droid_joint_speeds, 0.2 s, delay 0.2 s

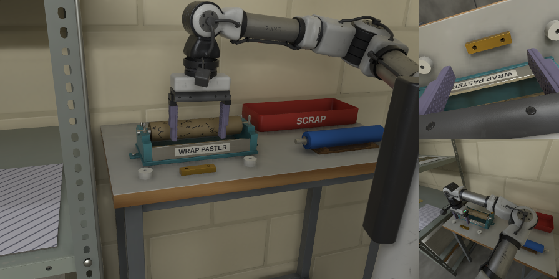R joints 1 103 -79 108 -74 95 -86, 506 380 87, -1 2 -100, -25 97 2, 92. Torso joints 554. Camera -228 385 350, 94 -4 -35, -3 -100 3

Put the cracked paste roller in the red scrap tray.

[0.08, 0.19, -0.17, -0.34, 0.09, -0.10, 1.42, 0.40, 0.000]
